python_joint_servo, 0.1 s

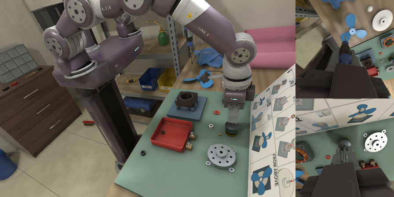R joints -7 62 16 57 0 45 8, 581 -121 94, 1 1 -100, -1 -100 -1, 21. L joints 11 -5 40 108 0 37 40, 353 243 256, 0 0 -100, 77 -63 0, 29. Torso joints 804. Base. Camera 584 -545 497, -49 66 -57, 87 43 -24
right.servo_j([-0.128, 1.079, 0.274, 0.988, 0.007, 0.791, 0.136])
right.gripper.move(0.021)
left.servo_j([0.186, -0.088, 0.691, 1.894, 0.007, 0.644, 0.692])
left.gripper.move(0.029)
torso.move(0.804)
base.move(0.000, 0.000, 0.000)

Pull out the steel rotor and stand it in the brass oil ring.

right.servo_j([-0.128, 0.997, 0.264, 1.029, 0.007, 0.845, 0.137])
left.gripper.move(0.000)
